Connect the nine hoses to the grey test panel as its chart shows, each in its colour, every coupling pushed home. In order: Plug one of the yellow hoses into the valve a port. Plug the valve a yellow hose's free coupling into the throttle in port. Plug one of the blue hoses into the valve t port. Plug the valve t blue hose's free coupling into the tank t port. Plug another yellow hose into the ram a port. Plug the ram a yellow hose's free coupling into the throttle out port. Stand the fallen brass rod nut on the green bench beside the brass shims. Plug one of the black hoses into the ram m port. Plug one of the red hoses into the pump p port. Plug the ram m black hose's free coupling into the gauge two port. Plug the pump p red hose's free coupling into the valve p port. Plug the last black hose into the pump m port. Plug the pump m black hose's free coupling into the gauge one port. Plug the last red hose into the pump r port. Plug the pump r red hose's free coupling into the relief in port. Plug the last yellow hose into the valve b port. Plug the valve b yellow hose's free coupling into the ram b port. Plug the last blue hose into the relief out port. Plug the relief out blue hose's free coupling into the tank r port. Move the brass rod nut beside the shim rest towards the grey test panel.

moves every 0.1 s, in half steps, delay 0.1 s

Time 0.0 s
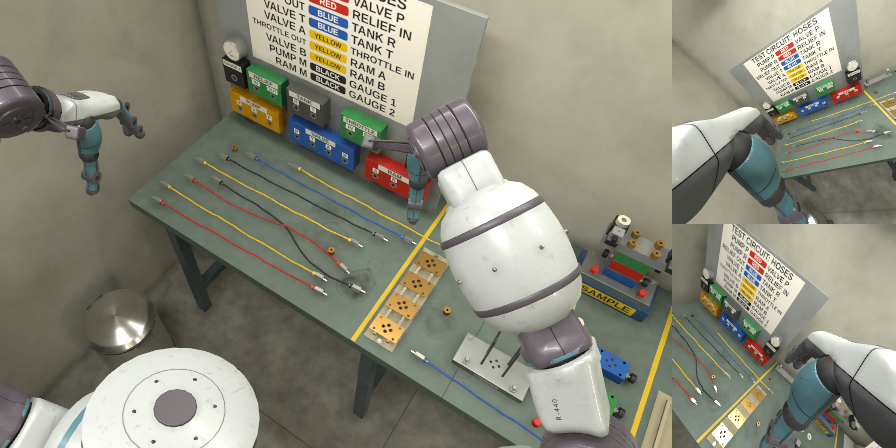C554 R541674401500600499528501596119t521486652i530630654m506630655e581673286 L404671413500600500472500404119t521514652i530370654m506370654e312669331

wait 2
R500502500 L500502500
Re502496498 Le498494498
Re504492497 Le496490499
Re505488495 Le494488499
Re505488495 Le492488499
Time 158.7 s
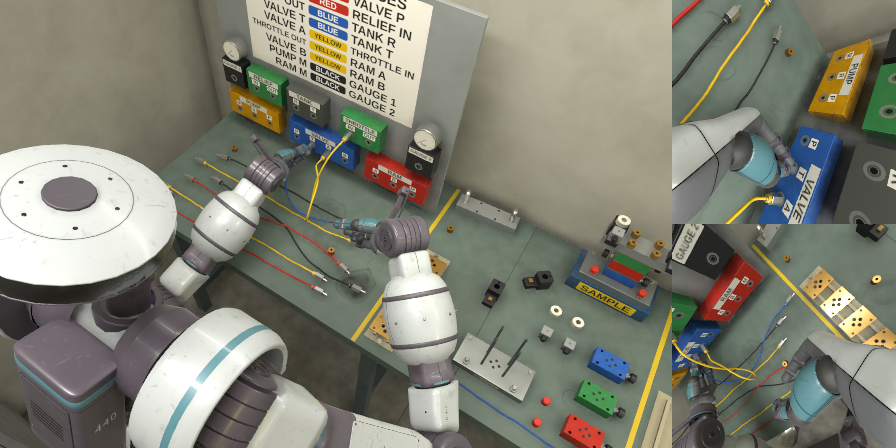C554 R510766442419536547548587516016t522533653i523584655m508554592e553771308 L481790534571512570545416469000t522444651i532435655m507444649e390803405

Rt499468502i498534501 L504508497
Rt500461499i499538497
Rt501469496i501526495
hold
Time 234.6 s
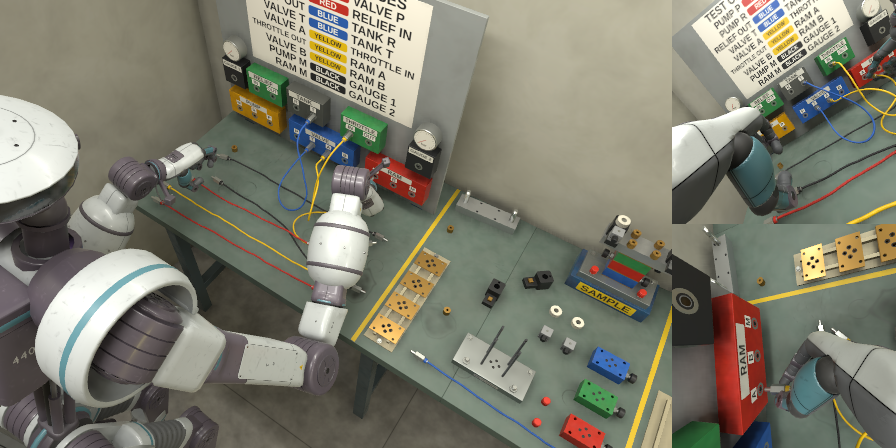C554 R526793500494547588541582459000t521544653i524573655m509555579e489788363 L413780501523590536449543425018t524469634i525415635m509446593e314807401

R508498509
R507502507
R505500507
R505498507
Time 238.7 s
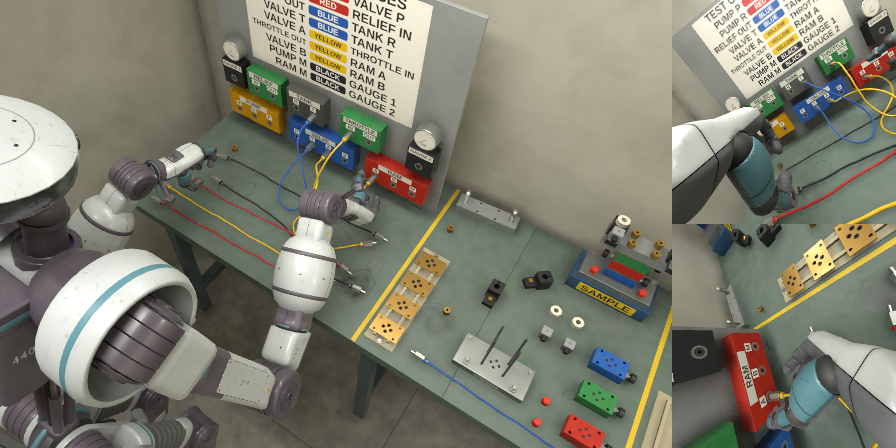C554 R526784490525522594547582468048t521515656i524606657m507560622e467801354 L413780500524590536449543425018t524469634i525415635m509446593e314807401

Ri506511497m502542509
Rm502522500
Rm501508499
hold
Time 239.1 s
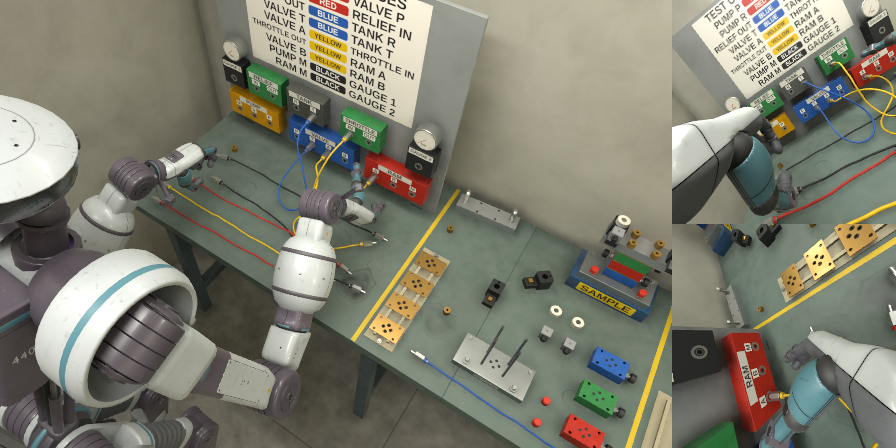C554 R526784490525522594547582468119t522487652i534630654m509628655e467801354 L413780500524590536449543425018t524469634i525415635m509446593e314807401

R500502502t499507501i500494501m500495500
R498506502t499511501i500490501m500491500
R499508504t500513501i500489501m500488500
R499508504t500511500i500490500m500489500
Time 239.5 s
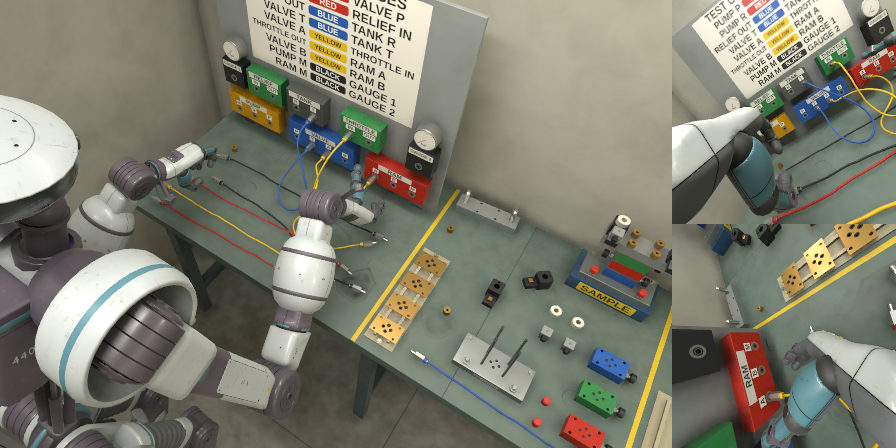C554 R526785491525522594547582468110t521493653i534623655m509625654e467801354 L413780500524590536449543425018t524469634i525415635m509446593e314807401

R499506504t500510500i500490500m500489500
R499506504t500510500i500490500m500489500
R499508504t500511500i500489500m500489500
R499508504t500512500i500489500m500489500
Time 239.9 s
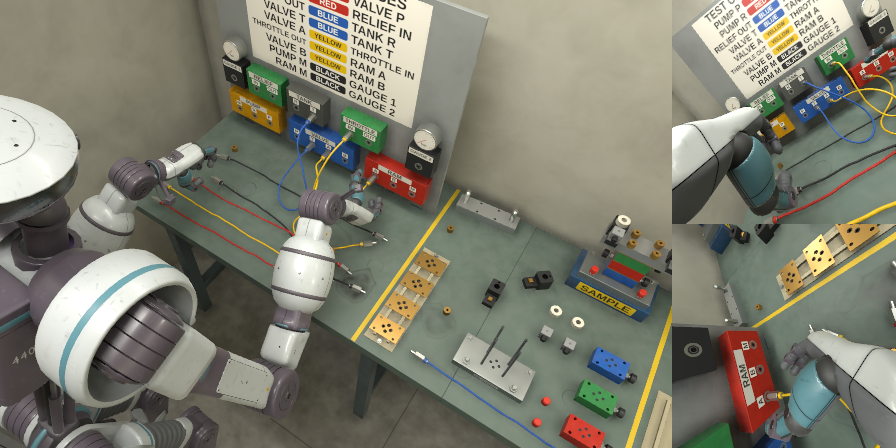C554 R526787492525522594547582468079t521508653i534608655m509608654e466801354 L413780500524590536449543425018t524469634i525415635m509446593e314807401

R499508504t500510500i500489500m500489500
R499506504t500510500i500489500m500489500
R499508504t500509500i500489500m500489500
R499508504t500509500i500495500m500495500
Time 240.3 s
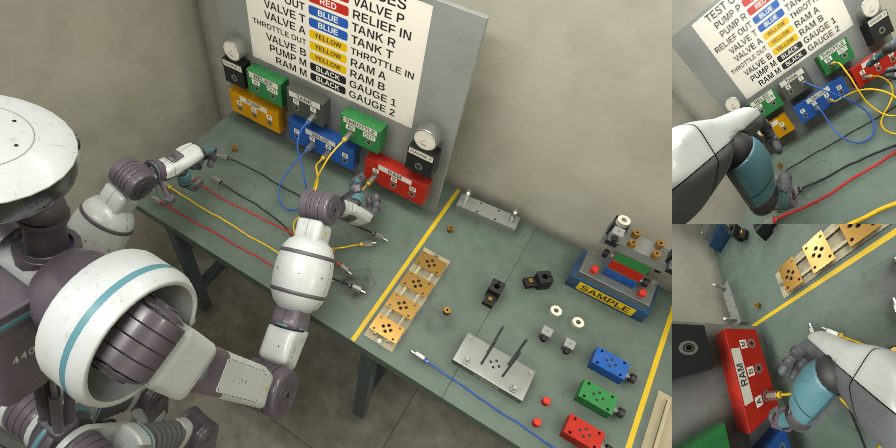C554 R526788493525522594547582468052t521521653i534594655m509594654e465801354 L413780500524590536449543425018t524469634i525415635m509446593e314807401

R499508504t500502500i500495500m500495500
R499508504t500502500i500497500m500496500
R499506504m500499500
Rt501509498i500495499m500496499
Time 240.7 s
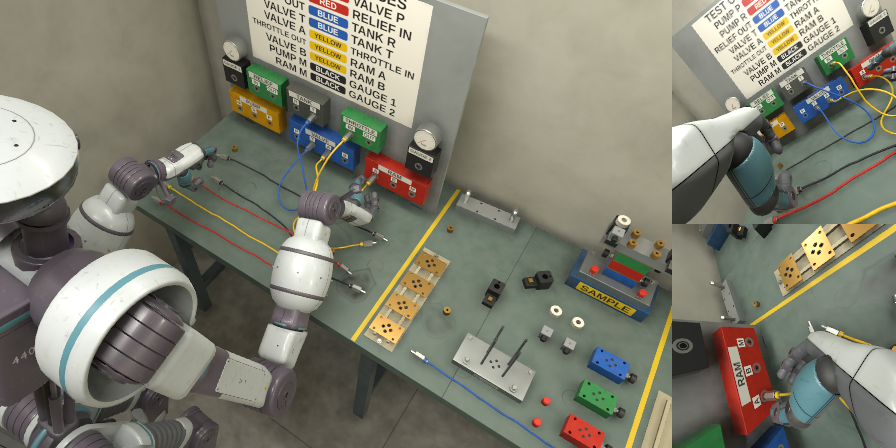C554 R525790494525522594547582468040t521527653i534588655m509588654e464801355 L413780500524590536449543425018t524469634i525415635m509446593e314807401

Rt500502500i500499500m500499500
Rt500505499i500497499m500497499
Rt499497501i500502501m500501501
Ri500502500
hold
Rt500499500
hold
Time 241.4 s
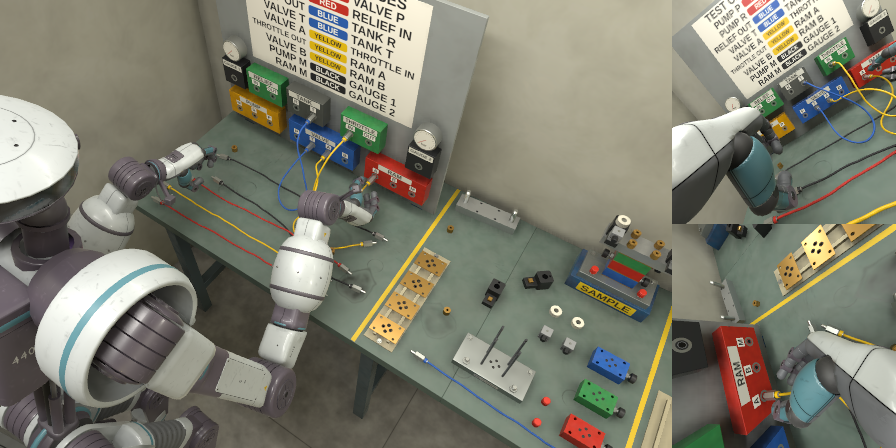C554 R525790494525522594547582468037t521529653i534587654m509587655e464801355 L413780500524590536449543425018t524469634i525415635m509446593e314807401

hold
R498506512495500497500e508496509
R498512527495500495500e507494521
R503510530e504494526
R506506525498500498500e504494524
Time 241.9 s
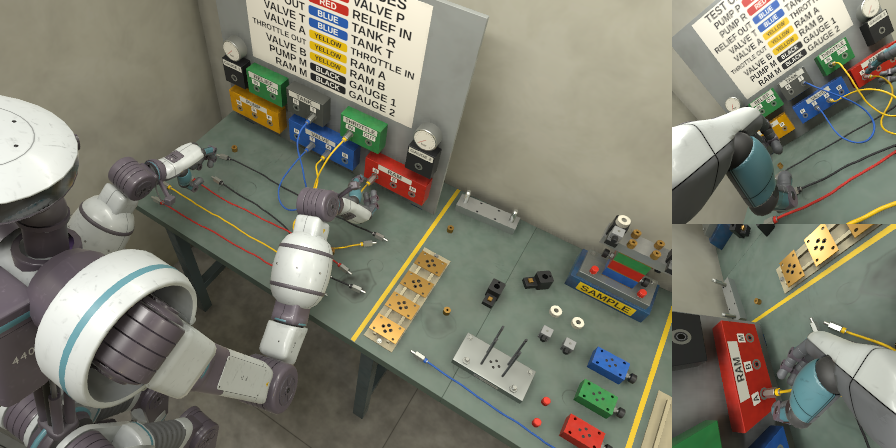C554 R525792497525524594549580467037t521529653i534587654m509587655e465801357 L413780500523590536449543425018t524469634i525415635m509446593e314807401

R505504515e503496516
Re501498506
hold
hold
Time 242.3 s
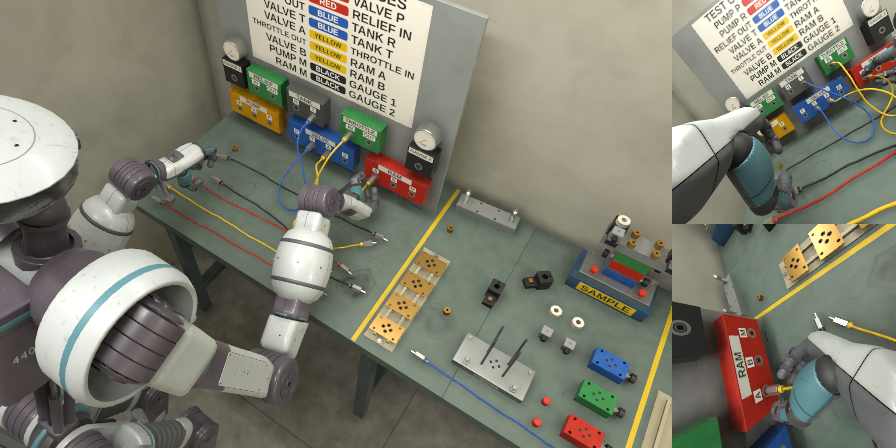C554 R526793500525524594550580466037t521529653i534587654m509587655e466800360 L413780500524590536449543425018t524469634i525415635m509446593e314807401

Rt500502500i500499500m500497499
Rt500505500i500496500m500494499
hold
Rt500504500i500496500m500496500
Rt500504500i500495500m500496500
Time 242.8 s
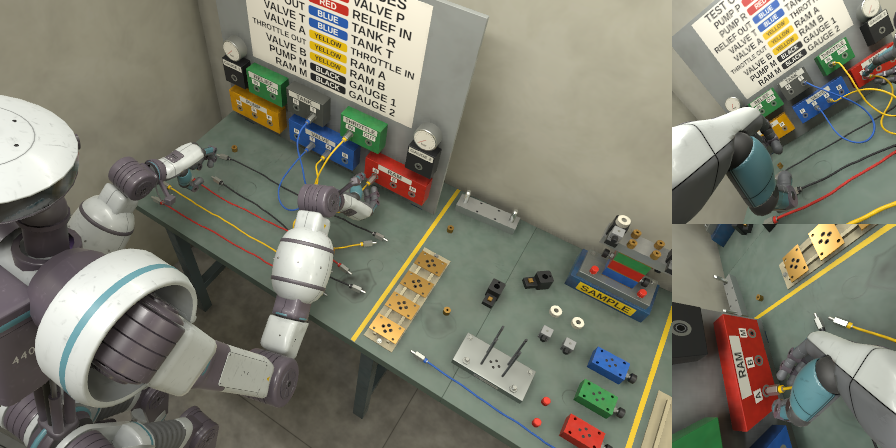C554 R526793500525524594550580466029t521533653i534584654m509582654e466800360 L413780501524590536449543425018t524469634i525415635m509446593e314807401

Rt500504500m500496500
Rt500504500i500495500m500496500
Rt500504500i500495500m500496500
Rt500504500i500495500m500496500
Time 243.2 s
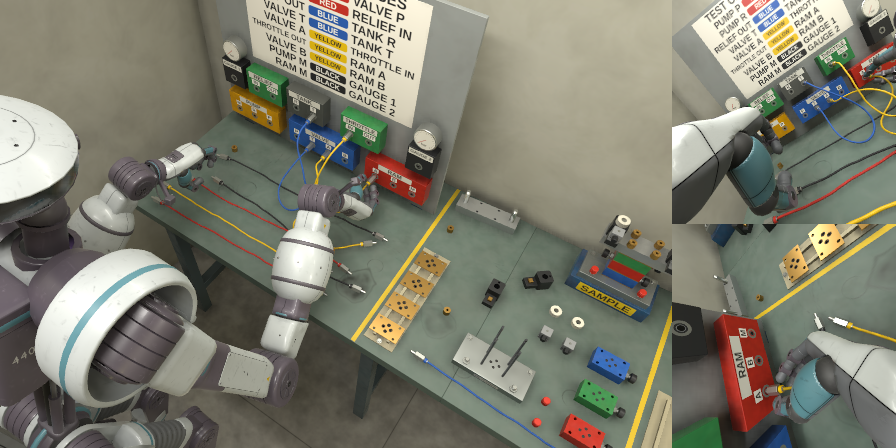C554 R526792500525524594550580466021t521537653i534579654m509578654e466800360 L413780500524590536449543425018t524469634i525415635m509446593e314807401

Rt500504500i500495500m500496500
Rt500504500i500495500m500496500
Rt500504500i500495500m500496500
Rt500504500i500494500m500496500
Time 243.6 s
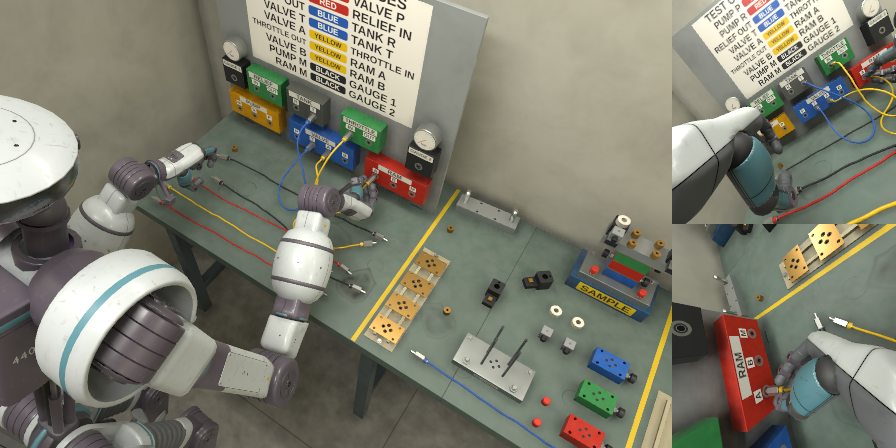C554 R526792500525524594550580466010t522542653i534573655m509572654e466800360 L413780500524590536449543425018t524469634i525415635m509446593e314807401

Rt500504500i500494500m500496500
Rt500504500i500494499m500496500
Rt500501500i499497499m501500500
Rt501513495i498493497m500495497
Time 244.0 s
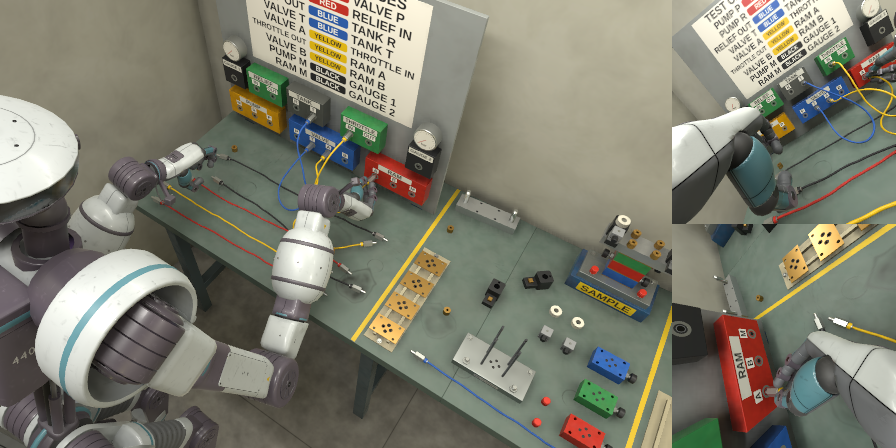C554 R526792500525524594549580466002t522545654i534568655m509568655e466800360 L413780500524590536449543425018t524469634i525415635m509446593e314807401

Rt502525490i497488495m499490494
Rt502525490i497487495m498489494
Rt502524491i497486495m499489495
Rt503527489i496484494m499488495
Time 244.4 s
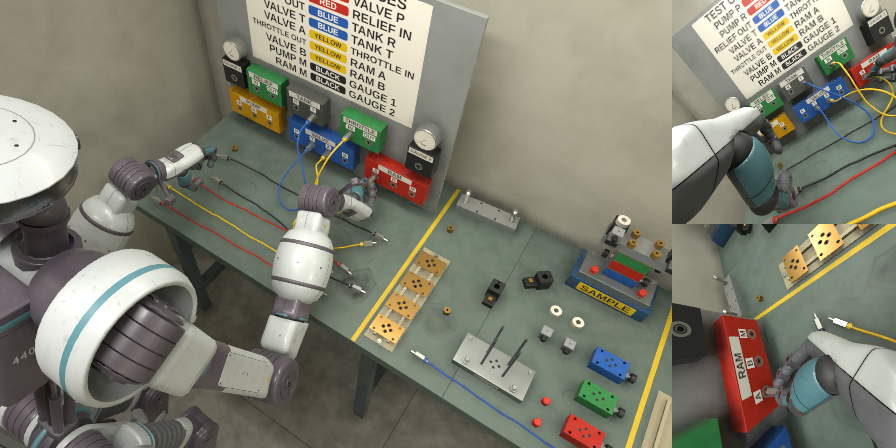C554 R526793500525524594549580466000t522549652i534567655m509567653e466800360 L413780500524590536449543425018t524469634i525415635m509446593e314807401

Rt503529487i495483493m499488494
Rt503530486i495482492m499487494
Ri495482492
hold
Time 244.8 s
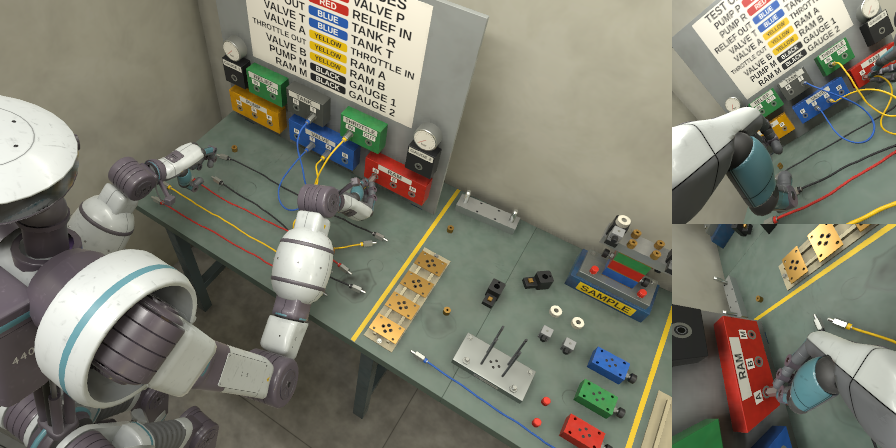C554 R526792500526524594549580466000t522552652i534566655m508563652e465800360 L413780500524590536449543425018t524469634i525415635m509446593e314807401

R501500506t502524489i494487494m498490495
R503502508t501520491i495488495m498492496
R504502510t500516494i496490496m499494497
R504502510503500504500t500511496i497493497m500497499
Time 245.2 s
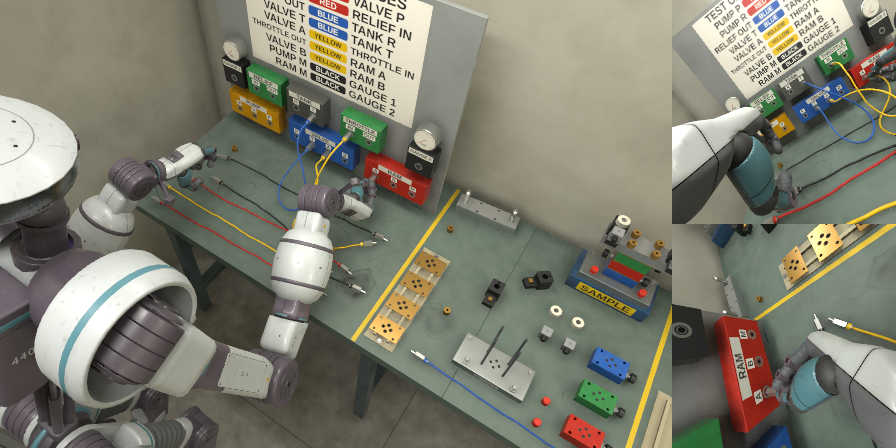C554 R526792500526524594549580466000t523553652i535564654m509563652e465800360 L413780500524590536449543425018t524469634i525415635m509446593e314807401

R506502511508500513500t500507498i497495498m500499500
R508504511513498520500t499502499i498497499m500501501
R508504513516498522500e500500502
R508506515511498517500
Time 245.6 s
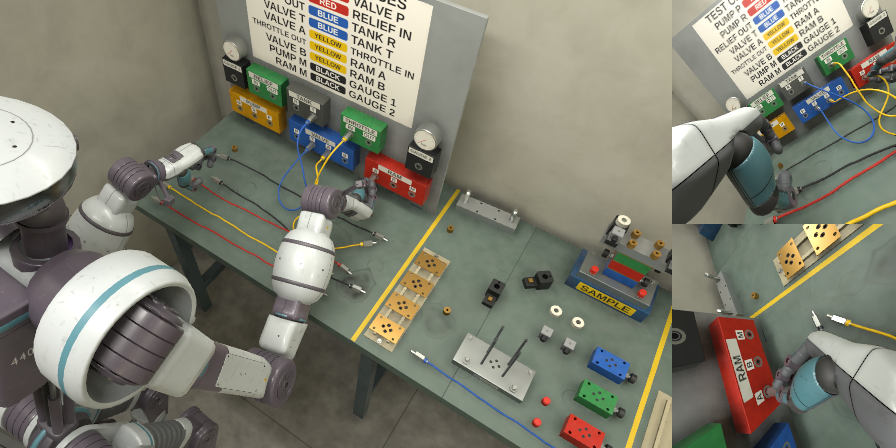C554 R526792500524521595543585470000t523551652i535564655m508563652e464800361 L413780500524590536449543425018t524469634i525415635m509446593e314807401

R508502515498498498500t499504499i498496499
R507500519487500482500
R505500521484500474500t499504499
R508502523481500473500
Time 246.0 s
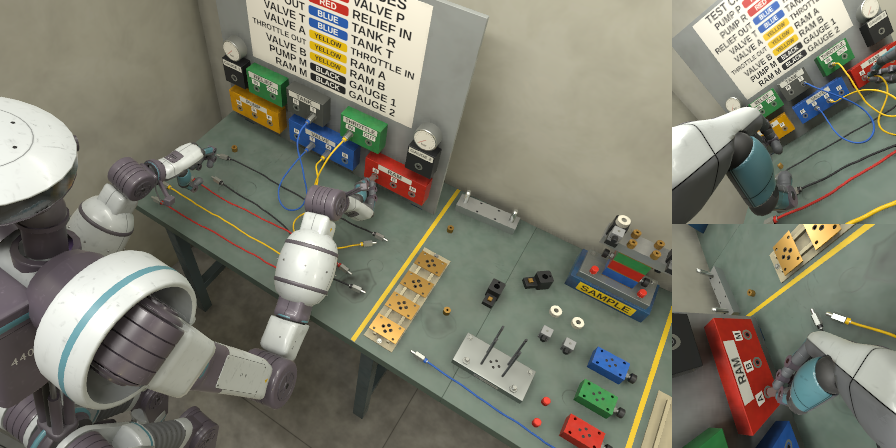C554 R527792500524521595542586470000t523551652i534564655m508562652e465800361 L413780500524590536449543425018t524469634i525415635m509446593e314807401

R508502523482500475500e521488517
R505502519487498482500
R507504521502498502500
R509506521513498518500
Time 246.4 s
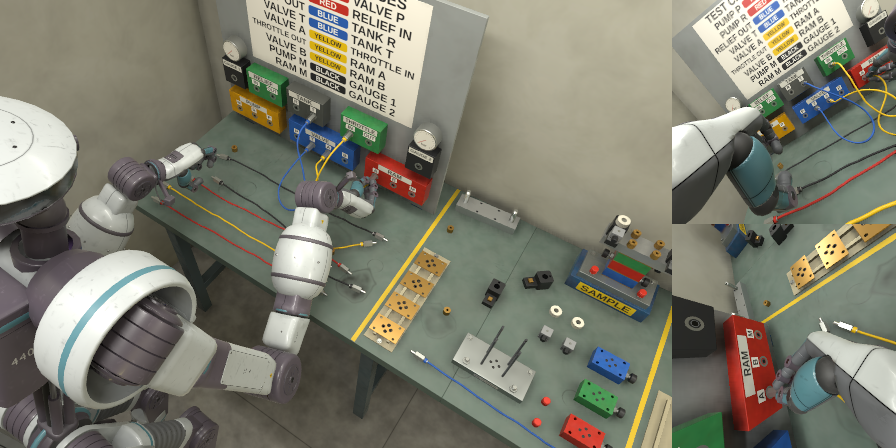C554 R527792501528528592556573461000t523551652i534564655m508562652e468799362 L413780500524590536449543425018t524469634i525415635m509446593e314807401

R512506522518498525500t500506498m501500500
R512506524516498522500
R510504527503500504500t500508497i498496498e508494515
R511504529492500489500
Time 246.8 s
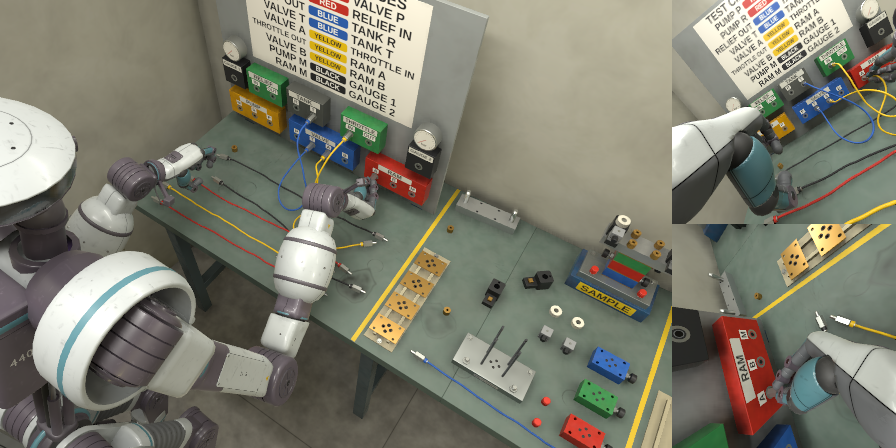C554 R528792501524522594545584469000t523551652i534563655m508563652e465800362 L413779500524590536449543425018t524469634i525415635m509446593e314807401

R511504529494498489500t500509497i498495498m500498500
hold
Rt500511496i498493497m500498500
R511504529500498500500
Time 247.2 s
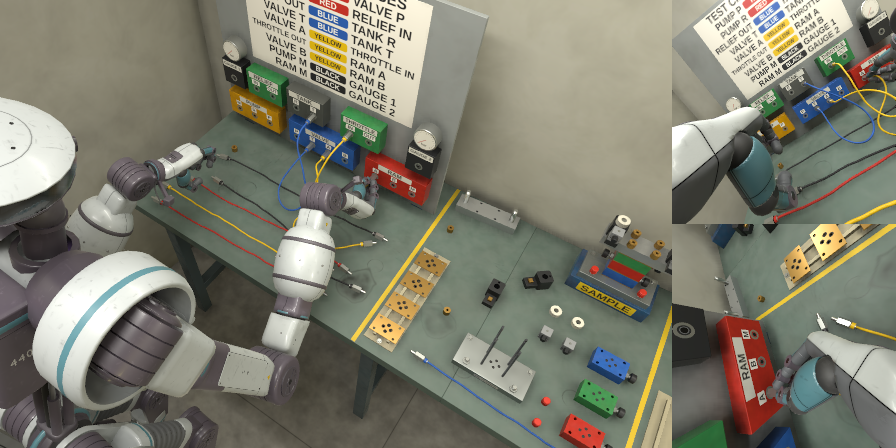C554 R528792501526524593549580465000t522551652i534563654m508562651e466799362 L413779500524590536449543425018t524469634i525415635m509446593e314807401

Rt501513496m500498500
Rt501514495i497493497m500497500
R508504525
R503504520t501516494i497492497
R498504512
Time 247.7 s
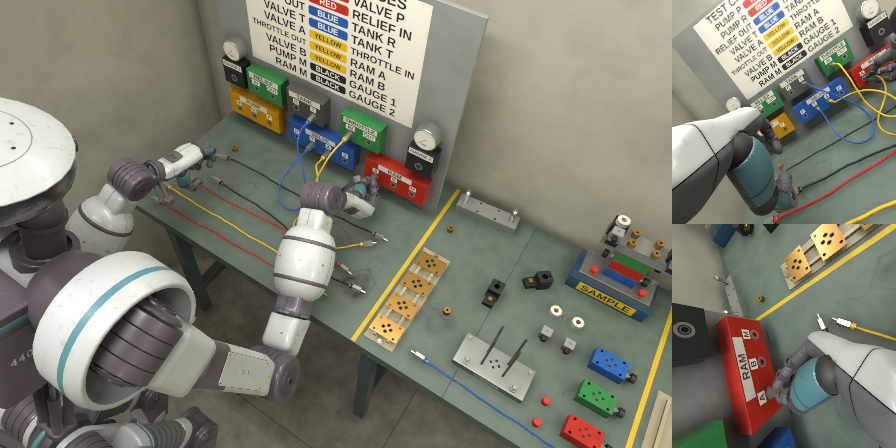C554 R528792501526525593549580465000t522551652i534563654m508562651e467799362 L413779500524590536449543425018t524469634i525415635m509446593e314807401

R493504505t501518494i497490497m500495499
R492506499
R492506499t501513495i497491496m500496498
Rt500509497i498493497m500497499
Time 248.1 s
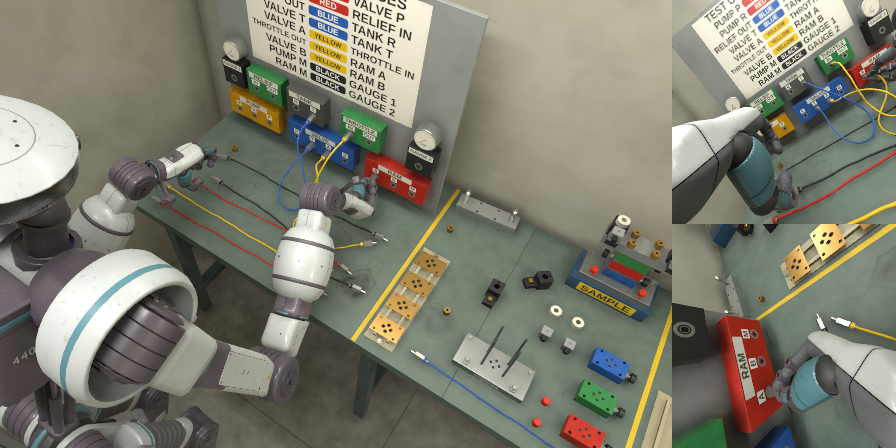C554 R527792501526524594549580466000t523552652i534564655m508563653e466800361 L413780501523590536449543425018t524469634i525415635m509446593e314807401

Rt499504499i498495498m501499500
hold
R500500500500500500500
hold
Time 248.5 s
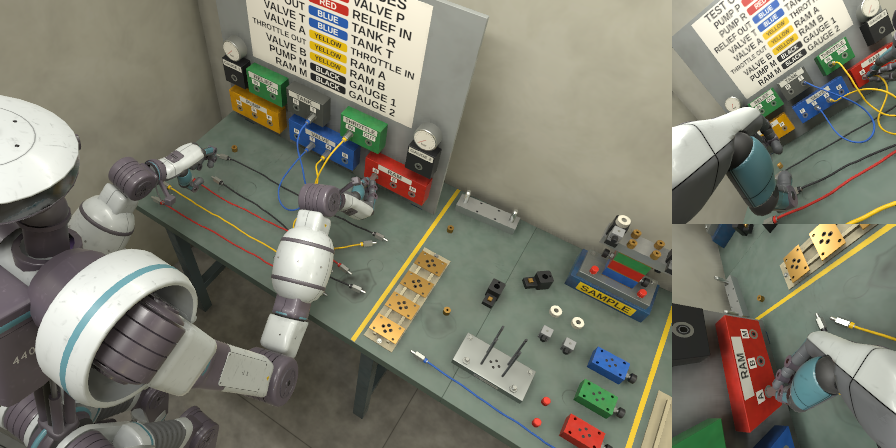C554 R527792500526524594550580466000t523552653i535565655m509564654e465800361 L413780500523590536449543425018t524469634i525415635m509446593e314807401

hold
hold
R498502500
R496504499498500502500t498499500i499500500m500503500
Rt498489500i500511500m500513500
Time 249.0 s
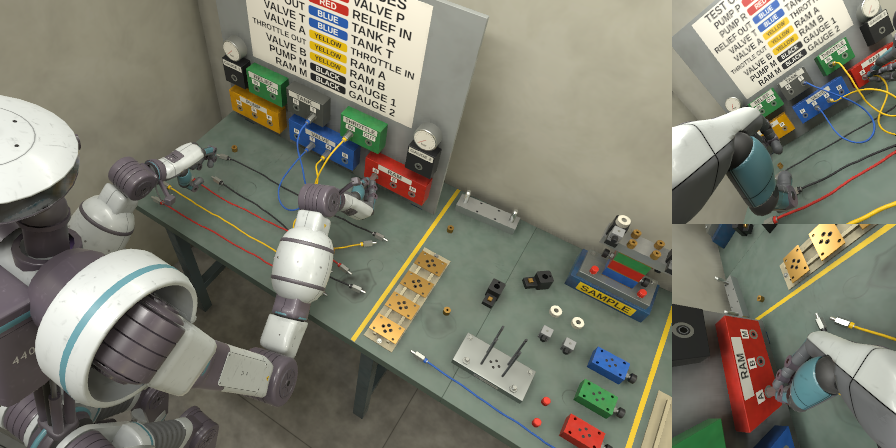C554 R527792500526523594550580466000t524552653i534565655m509564654e465800361 L413780500524590536449543425018t524469634i525415635m509446593e314807401

R498502498500498500500t498482500i501514499m500518500
Rt499484500i500517499m500516500
R500498498i499512499
R502492486i499505500m500503500
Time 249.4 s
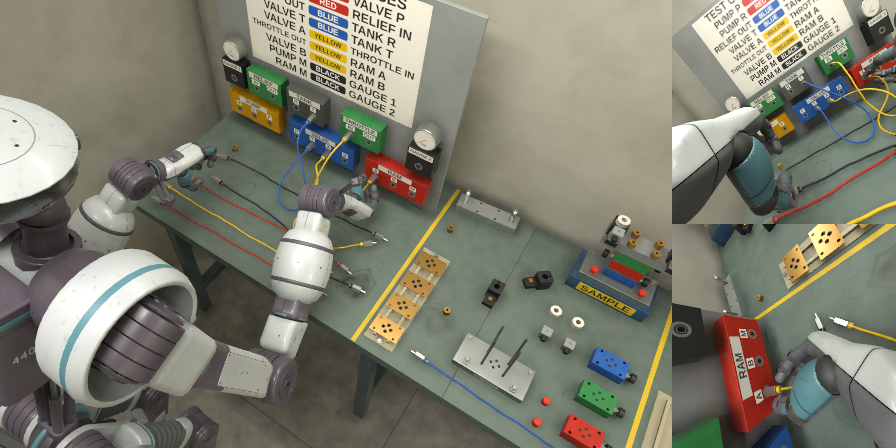C554 R526792500525524594549580466026t521535653i534581654m509582654e465800360 L413780500524590536449543425018t524469634i525415635m509446593e314807401

R505484467
R504474447498496500500
R499468431498490502500e504506449
R494466424496480503500e499508441
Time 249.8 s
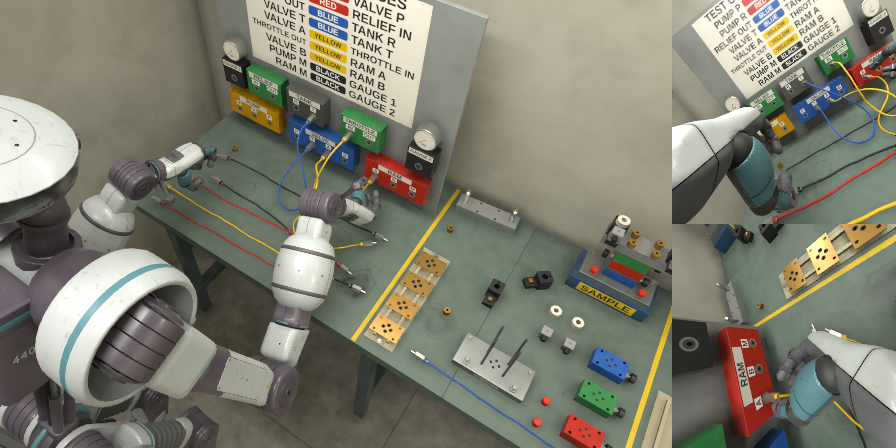C554 R527789494524524594550580466030t521533653i534583654m509584654e466801356 L413780501524590535449543425018t524469634i525415635m509446593e314807401

R488470423494472503500
R484470424495468505500
R484470424495466505500
R484472428494466503500e549480415
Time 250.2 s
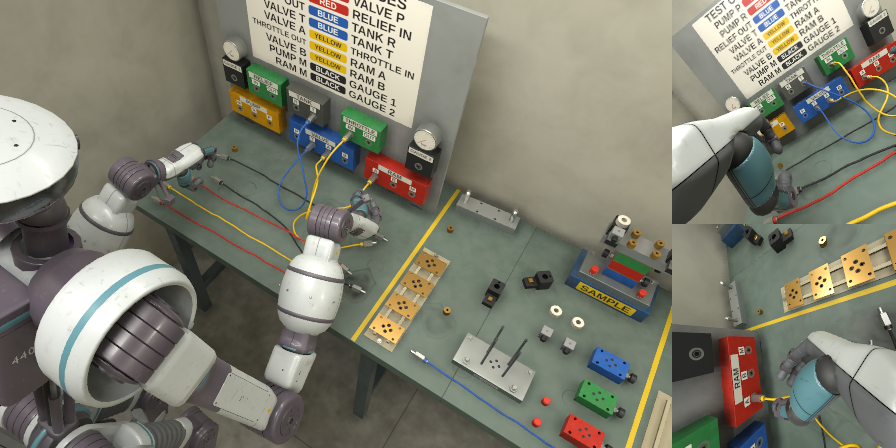C554 R523782475504528596553581474030t521533653i534583654m509584654e469801341 L413780501524590536449543425018t524469634i525415635m509446593e314807401

R485474433496470503500e548476423
R488478449497476505500
R490486465496482503500
R495492485
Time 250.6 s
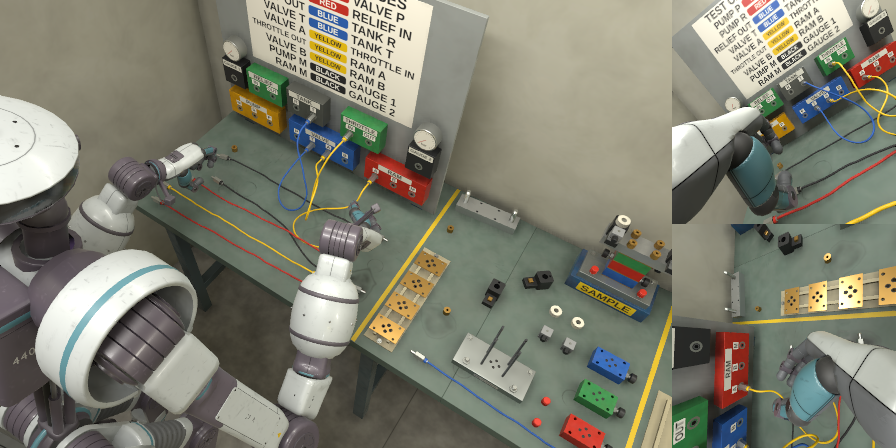C554 R520777462485531594556581482030t521533653i534583654m509584654e478797326 L413780500524590536449543425018t524469634i525415635m509446593e314807401

hold
hold
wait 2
Rt500498501i500502501m500499500
Rt499489502i498514503m499491495
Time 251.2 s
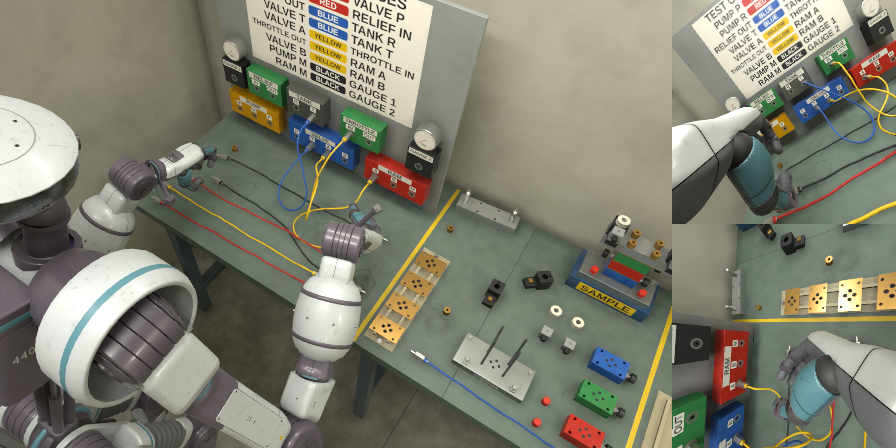C554 R519776461483531593556581483030t521533653i534583654m509584654e479796324 L413780500524590536449543425018t524469634i525415635m509446593e314807401

Rt500473502i496530502m498477473
Rt500462499i492537499m499475455
Rt501465497i494531496m500485452
Ri492516495m501494468
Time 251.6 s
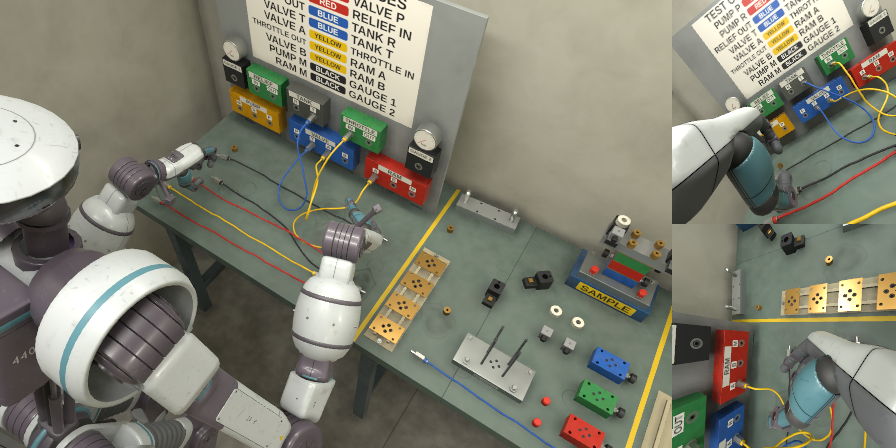C554 R519776461483531593556581483058t521508655i529613657m507560626e479796324 L413780500524590536449543425018t524469634i525415635m509446593e314807401

Rm501499486
Rm501499494
Ri499501500
Rm500499498 Li500500501
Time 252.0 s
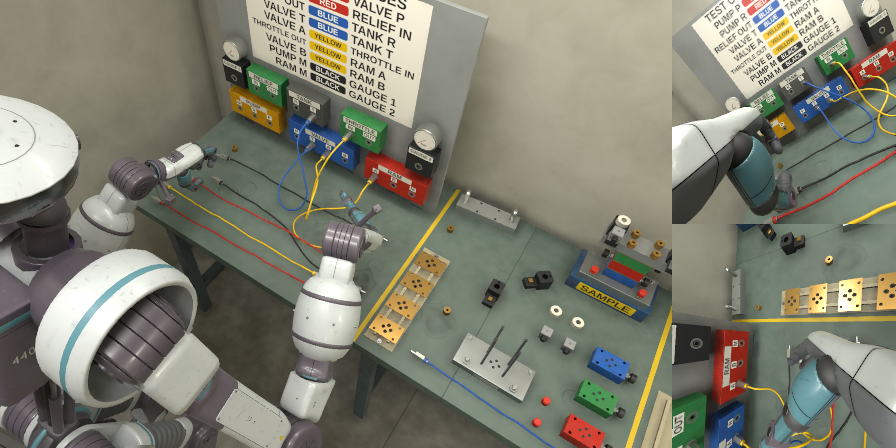C554 R519776461483531593556581483085t522487652i522629652m508555595e479796324 L413780500524590536449543425018t524469634i525415635m509446593e314807401

Lt500503504i499495507
Lt500515515i497482517
Lt500529519i497466517
Lt499536513i498467509
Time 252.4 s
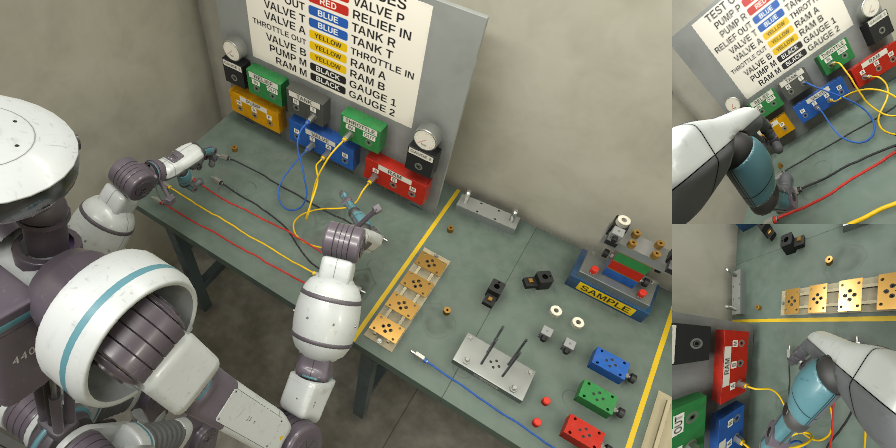C554 R519776461483531593556581483085t522487652i521630653m508554593e479796324 L413780500524590536449543425027t524474640i524407644m509446593e314807401

Lt498529503i499476500
Lt497516499
hold
Lt499502499
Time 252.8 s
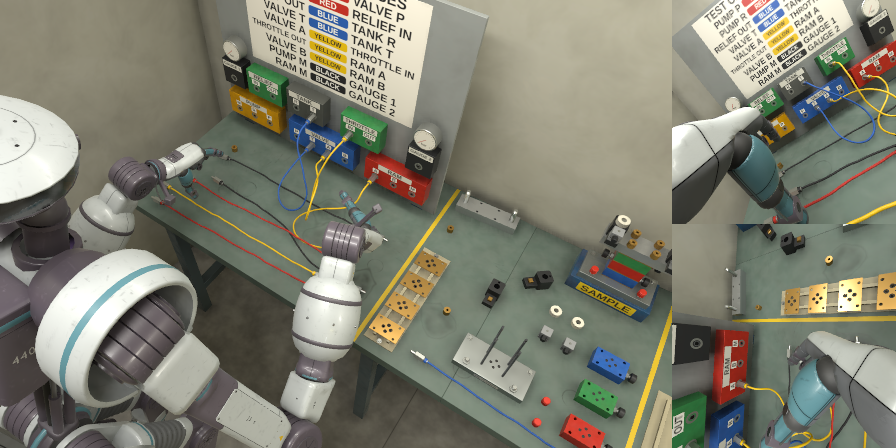C554 R519776461483531593556581483085t522487652i521629653m508554593e479796324 L413780500524590536449543425083t522512652i521371653m509446593e314807401

Lt500501500
hold
R500500500500498500500t500506501i500499500 Lt500494501i500509502
R502500500499494496500t500509501i500496501 L509498494495496497500t500489501i500512502e502498510
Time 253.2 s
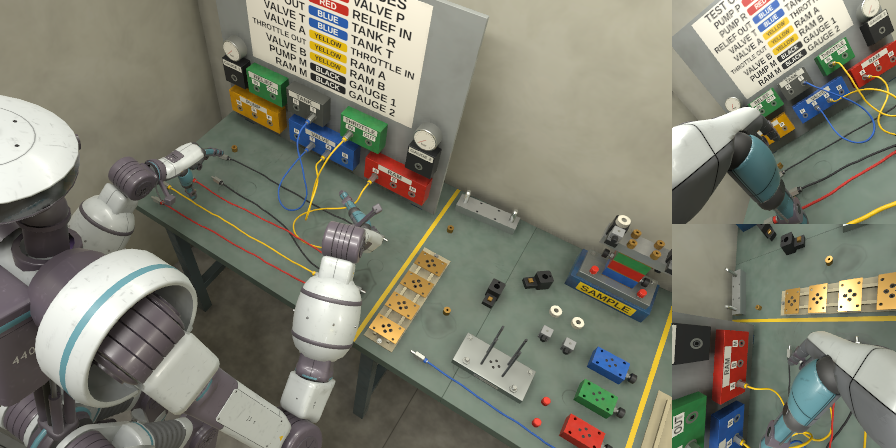C554 R519776461483531593556581483084t522487652i522629653m508554593e479796324 L413780500524590536449543425085t521514652i521371652m509446593e314807401

R502500500496490488500t500511501i500493502 L520498487489492492500t500487501i500513501e505498519
R502500500493484481500t500510500i500491501 L531496481482488489500t500489500i500511500e522502521
R504498499490478477500t500511500i500489501 L541496475475484486500t500490500i500510500e538506520
R504496499490474475500t500511500i500489500 L544494473473482484500t500489500i500510500e541504528
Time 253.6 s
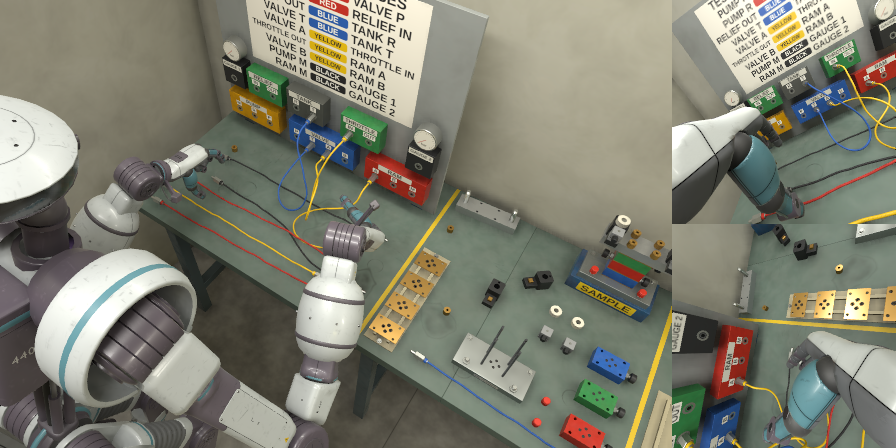C554 R519776461477537590566574486066t522500653i522619655m508554593e483794322 L418779497527592528458538418061t522498653i521388654m509446593e316807404

R504498499490474473500t500510500i500490500 L546496472471482484500t500489500i500511500e534502537
R502498500490474473500t500510495i500490500 L546496472469482485500t500489500i500511500e532498548
R502496500490474473500t501511487i500490494 L544494473469482487500t500489500i500511500e531496552
R502498500490474473500t502510484i501490489 L544496473468482487500t500490500i501511500e531494554
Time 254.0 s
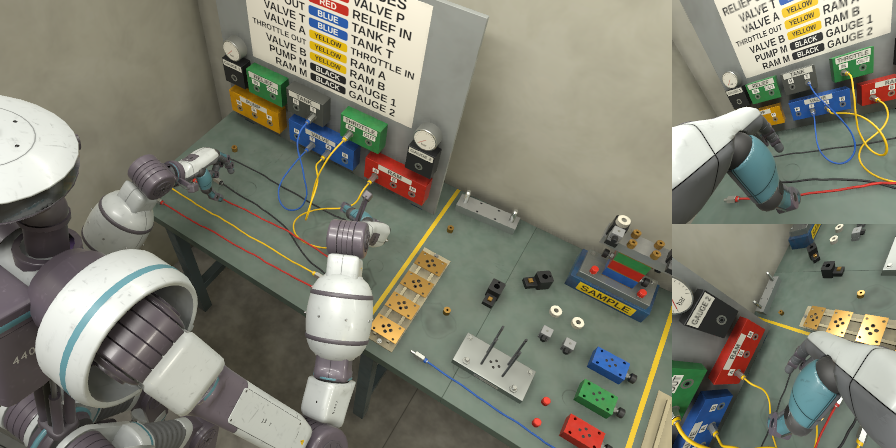C554 R520776461469549582581559496045t522514651i522606655m508554593e493787318 L428779490536593513474523406041t521485653i521401654m509446593e324807411

R502498500490476473500t501506487i502490484 L544496473468484487500t500490500i501511500e533492553
R502496500490476473500t501506491i503491486 L545496475468486489500t500491500i501510500e533490553
R500496500490474473500t500508496i502491492 L543496475466486489500t500491500i500504500e533488555
R500496500490474473500t500505498i501491497 L543494475466486489500t500493500i500504500e533486553
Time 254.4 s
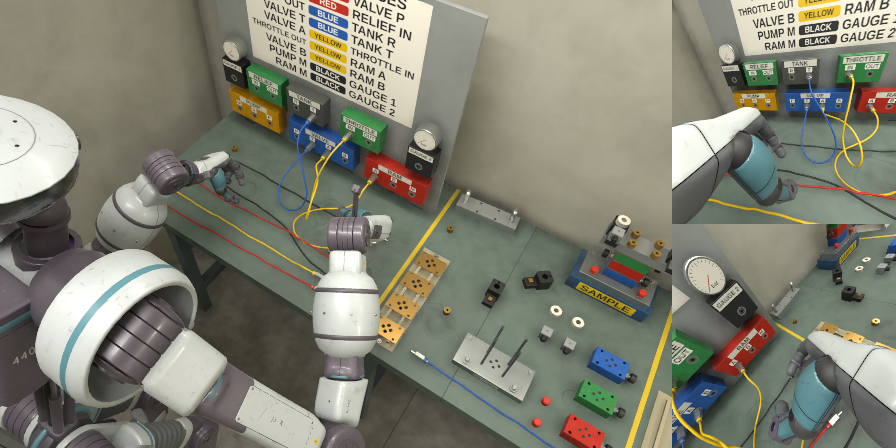C554 R520776460466561571591541508027t524525634i524591637m508554593e501780315 L438778484544590496487502401023t521473653i522414654m509446593e331806422

R500500500490476473500t500505499i500497499 L543496475466486491500t500499500i500503500e533486551
R502496502490476473500t500504500i500497500 L543496477465488494500i500499500e532484550
R500498502490476473500t501500499i501494499m500500499 L541498475465488494500t500499500i500501500e530484546
R498496500490476473500t500498500i500499500m500500501 L541498475464488492500t500495499i500504499e527484542
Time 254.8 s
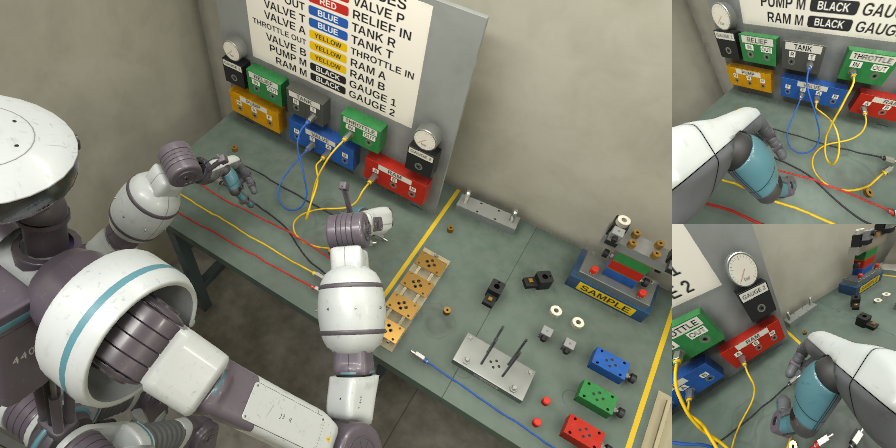C554 R520776460467573560595523523018t524531633i525585635m508554593e509773314 L448777478551583479497477403019t521470653i523416654m509446593e337803433

R498498500490476473500t500501500i500499500 L539500476463490494500t500499500i500499500e525486541
R498496500490476473500t500503499i500497499m500500499 L539496478463492494500t500499500i500500501e523482541
R498498500488476474500t501511497i502489496m500500496 L539496480463492494500t501493499i501506499m500500498e518482538
R498498500487476472500t500501500i500501500m500501500 L539500478463492494500t500501500i500499500m499500500e516482536
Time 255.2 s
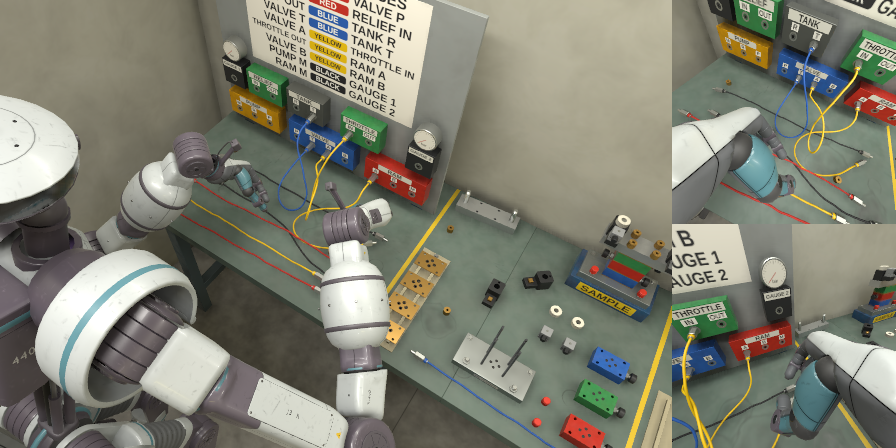C554 R520776460474584548592507538015t524532632i526581634m508554592e515767313 L457776472558573462503452412016t521468653i523416655m509446593e342800442

R498498502489476471500m500500502 L537500478463494496500t500501500i500499500e512484537
R498498500490476473500 L535500480463494496500e510482535
R498498500490476473500 L535498480463494496500e505482534
R496498501490478473500 L535498480463496496500e506484527
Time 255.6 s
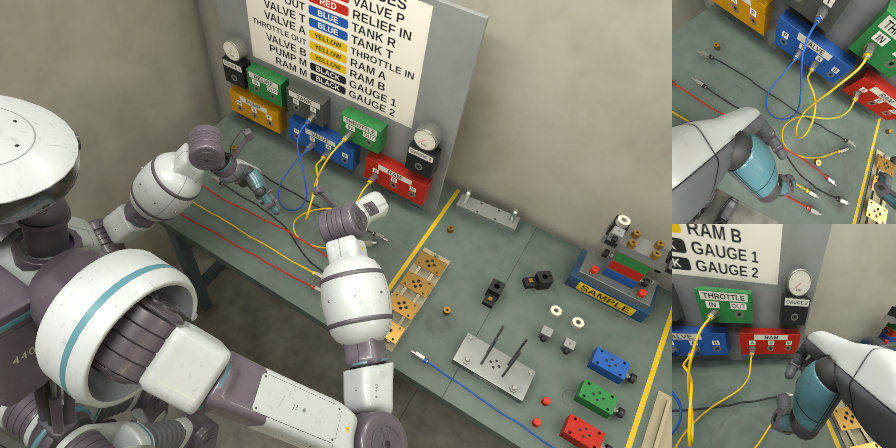C554 R520776459483591538585493553015t524533633i526583635m508554593e520761314 L464776468562560449506432427015t521467653i523417655m508446593e345796449

R496500501487478472500 L533502480465496496500e507490517
R498500500488476474500 L526500486471496497500e506494511
R498504500490474475500 L517500489479498497500e501496508
R500506502490472477500 L509498494e501498504
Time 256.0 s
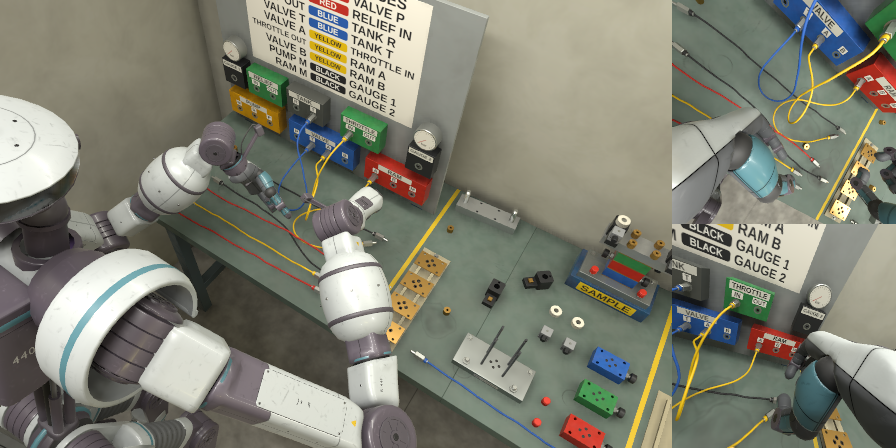C554 R520776459499596528570481569015t524533633i526583635m508554593e523756315 L472775463566543438506415447015t521467653i523417655m508446593e347793454

R503510504489470482500 L504500497498500498500
R505512505490468485500
R507516505490466489500
R507518507491464493500
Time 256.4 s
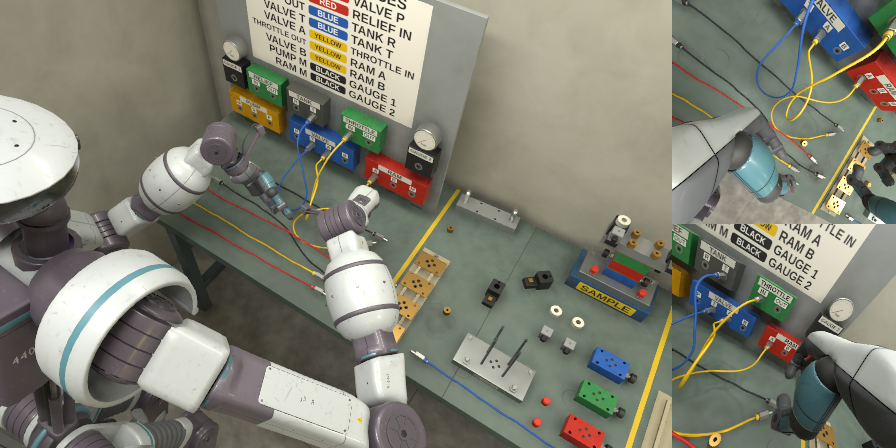C554 R521779460507598521549479585015t524533633i526583635m508554593e527751314 L472775462566541437505414450015t521467653i523417655m508446593e347793454

R509522507489464496500
R511524508490464500500
R512524510490464502500
R512524510490464504500
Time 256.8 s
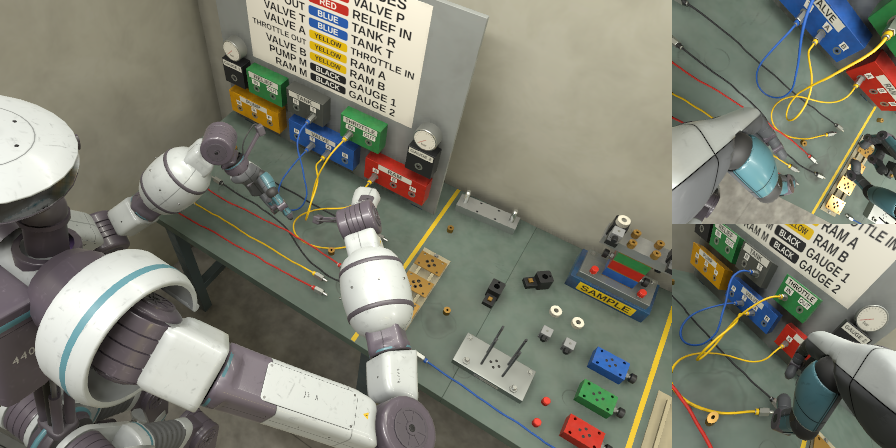C554 R523784461505599515524484596015t524533633i526583635m508554593e530745314 L472775462566541437505414449015t521467653i523417655m508446593e347793454

R512526510490464504500
R514530510488464504500
R514536512488466502500
R518558511492470501500
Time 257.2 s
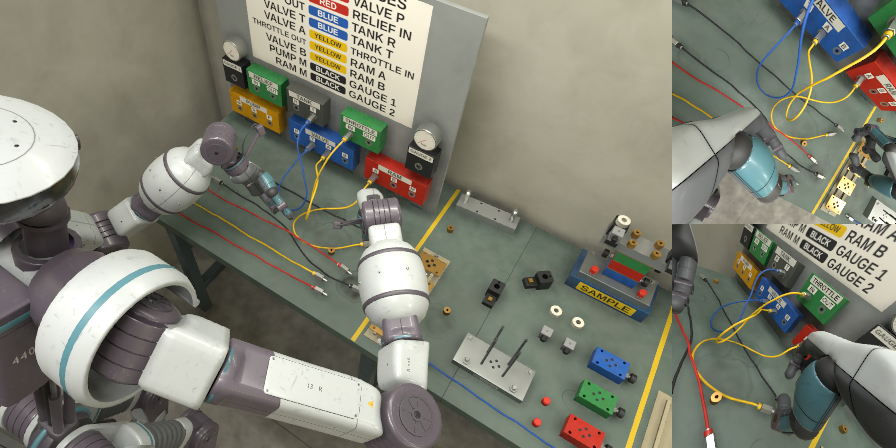C554 R525790463500600507497493600015t524533633i526583635m508554593e533741319 L473775462566541437505414449015t521467653i523417655m508446593e347793454

R522580511494478501500
R519578507496488501500
R513556506
R506528501 L500498500
